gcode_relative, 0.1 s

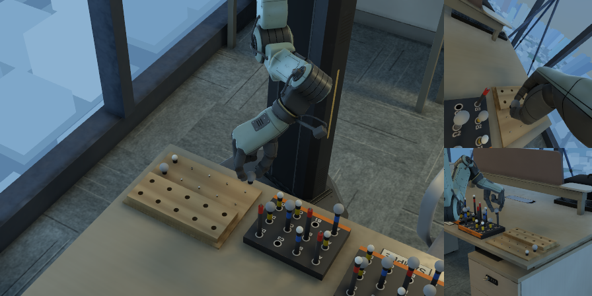R 424 332 153, 7 -3 -100, 92 -39 7, 7, tips 19 37 148, 21 73 150, 8 53 77, -13 50 68. Camera 1146 1079 1204, -47 -56 -68, -76 64 0

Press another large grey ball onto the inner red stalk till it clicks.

G91 G1 X-6.2 Y21.9 Z5.4 A-0.2 B-0.1 C2.2 S0.0
